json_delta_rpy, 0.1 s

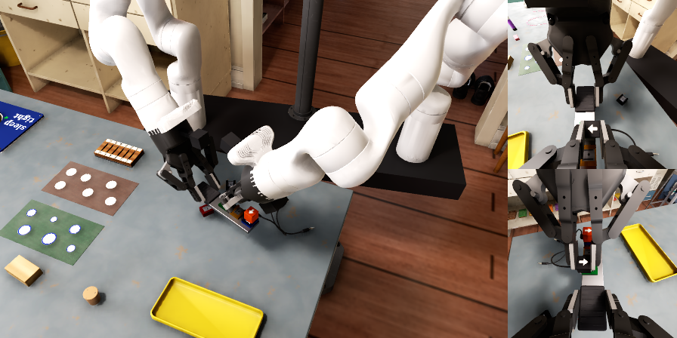R 480 -146 113, 28 53 -80, 88 -47 0, 34. L 501 -81 128, -31 -55 -77, -87 49 -1, 19. Camera 993 64 728, -68 -14 -72, -20 98 -1

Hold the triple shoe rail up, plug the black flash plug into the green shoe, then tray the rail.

{"right": {"position": {"x": -1.3, "y": 0.6, "z": -0.1}, "rotation": {"roll": -0.3, "pitch": -0.1, "yaw": 0.6}, "grip": 0.00}, "left": {"position": {"x": 1.2, "y": -0.8, "z": -0.5}, "grip": 0.01}}
